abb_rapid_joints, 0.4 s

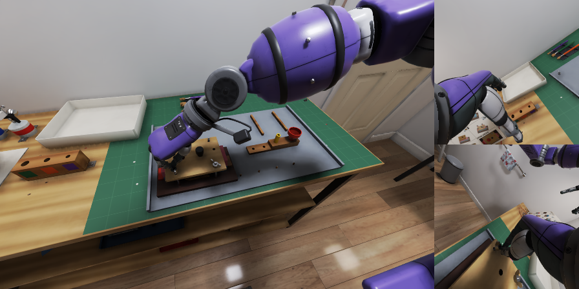R joints 142 35 -119 119 119 -24 -48, 415 35 113, 22 18 -96, -27 96 11, 0, tips 15 42 124, 16 55 125, 7 45 63, -10 42 56. L joints 142 75 -74 106 87 -93 30, 477 353 328, 0 0 -100, -100 0 0, 96, tips 15 12 123, 21 -106 124, 4 -106 125, -13 -107 122. Torso joints 386. Base. Head -14 48. Camera 177 -19 424, 65 -16 -74, -24 -97 0
T_ROB_R: MoveAbsJ [141.9,35.1,-119.2,119.1,119.3,-23.9,-48.0], vmax, fine, tool0;
T_ROB_R: g_MoveTo 0.0;
T_ROB_R: Set_thumb [14.9,41.6,124.0];
T_ROB_R: Set_index [16.2,54.7,125.3];
T_ROB_R: Set_middle [6.6,44.8,62.7];
T_ROB_R: Set_ring [-10.0,42.4,55.9];
T_ROB_L: MoveAbsJ [141.8,75.4,-74.1,106.2,86.9,-92.5,30.3], vmax, fine, tool0;
T_ROB_L: g_MoveTo 96.0;
T_ROB_L: Set_thumb [15.1,12.0,123.1];
T_ROB_L: Set_index [21.1,-105.7,124.2];
T_ROB_L: Set_middle [4.0,-106.2,125.3];
T_ROB_L: Set_ring [-12.5,-106.9,121.5];
Set_torso [386.4];
Set_base [0.0,0.0,0.0];
Set_head [-14.0,48.0];

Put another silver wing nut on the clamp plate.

T_ROB_R: MoveAbsJ [141.4,34.9,-119.6,119.1,118.6,-23.4,-47.9], vmax, fine, tool0;
T_ROB_R: Set_thumb [17.9,51.6,121.0];
T_ROB_R: Set_index [18.4,44.2,121.2];
T_ROB_R: Set_middle [6.6,44.8,62.5];
T_ROB_R: Set_ring [-10.0,43.4,55.9];
